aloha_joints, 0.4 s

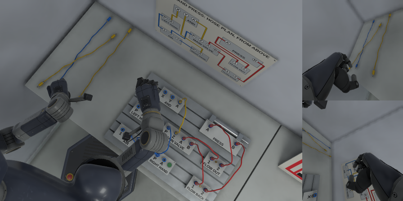R joints 53 -3 -12 135 49 -85 -67, 402 -280 306, 56 -15 -81, 72 58 39, 14, tips 17 27 106, 18 67 107, 6 44 74, -10 40 66, -22 39 60. L joints 1 11 -56 111 -33 -115 65, 352 71 167, -7 13 -99, -88 -48 0, 13, tips 17 -27 107, 17 -67 108, 6 -44 74, -10 -40 66, -21 -39 59. Torso joints 718. Base. Camera 170 -324 1237, 20 3 -98, 17 -98 0
[0.024, 0.187, -0.971, 1.934, -0.568, -2.009, 1.130, 0.14, 0.017, -0.027, 0.107, 0.017, -0.067, 0.108, 0.006, -0.044, 0.074, -0.010, -0.040, 0.066, -0.021, -0.039, 0.059, 0.932, -0.054, -0.204, 2.363, 0.857, -1.478, -1.167, 0.14, 0.017, 0.027, 0.106, 0.018, 0.067, 0.107, 0.006, 0.044, 0.074, -0.010, 0.040, 0.066, -0.022, 0.039, 0.060, 0.718, 0.000, 0.000, 0.000]

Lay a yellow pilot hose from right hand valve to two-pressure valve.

[0.023, 0.182, -0.974, 1.941, -0.574, -2.013, 1.130, 0.14, 0.017, -0.027, 0.106, 0.017, -0.067, 0.108, 0.006, -0.044, 0.074, -0.010, -0.040, 0.066, -0.022, -0.040, 0.059, 0.937, -0.060, -0.199, 2.371, 0.864, -1.485, -1.171, 0.14, 0.017, 0.027, 0.106, 0.017, 0.067, 0.107, 0.006, 0.043, 0.074, -0.010, 0.040, 0.066, -0.021, 0.039, 0.060, 0.718, 0.074, 0.005, 0.192]
